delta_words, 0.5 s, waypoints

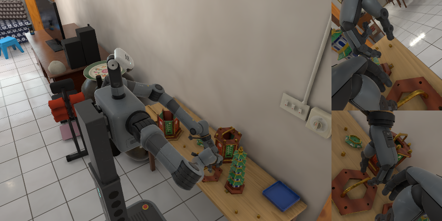R 221 1189 1042, 0 100 0, 61 0 80, 38, tips 17 20 123, 26 74 125, 6 74 124, -13 40 67. L 218 1239 1142, 2 100 -4, -53 5 84, 27, tips 17 -25 124, 25 -69 125, 6 -69 124, -13 -40 67. Base. Camera 1345, -3 59 80, 100 4 0

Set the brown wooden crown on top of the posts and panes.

R right 0 open 1t500500500i500500500m500499500r500500499 L left 3 down 53 cw 1t500500500i500500500r500500500 B500500500
